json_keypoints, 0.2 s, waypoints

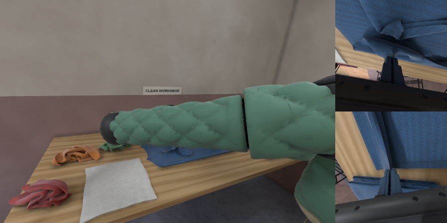R 728 -319 54, -41 0 -91, 91 0 -41, 2. L 736 185 85, -53 1 -85, 0 -100 -1, 3. Base. Camera 9 594 531, 87 -40 -28, -40 -91 7
{"right": {"points": [777.1, -318.6, 164.0, 718.2, -318.7, 58.9, 738.5, -318.8, 49.9]}, "left": {"points": [799.8, 183.7, 186.4, 735.8, 173.4, 84.7, 735.9, 195.9, 84.9]}, "base": [0.0, 0.0, 0.000]}

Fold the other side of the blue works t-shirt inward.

{"right": {"points": [795.7, -318.5, 157.9, 733.7, -318.6, 54.7, 751.6, -318.6, 45.8]}, "left": {"points": [829.2, 183.8, 172.8, 759.3, 174.7, 75.2, 759.4, 194.7, 75.3]}, "base": [0.1, 0.0, 0.000]}
